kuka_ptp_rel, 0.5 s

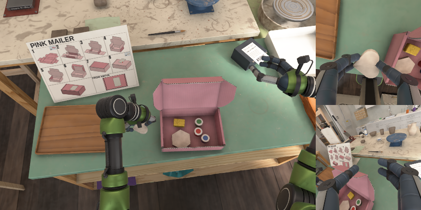R joints 30 21 99 90 -102 50, 651 -295 1219, 82 49 -30, 45 -87 -20, 40, tips 0 -29 145, 12 28 147, -12 28 147. L joints -4 18 92 39 -98 105, 586 121 986, 7 1 -100, 6 -100 -1, 39, tips 0 24 143, 12 -25 146, -12 -38 146. Torso joints 732. Base. Camera 256 68 1828, 44 -3 -90, -12 -99 -3

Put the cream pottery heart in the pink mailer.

R: GRIP(39.9)
L: PTP_REL {A1 -14.74, A2 -0.23, A3 -1.98, A4 -2.46, A5 7.55, A6 5.53}
L: GRIP(23.8)
L: SET_thumb({thumb_x 0.0, thumb_y 0.9, thumb_z 0.8})
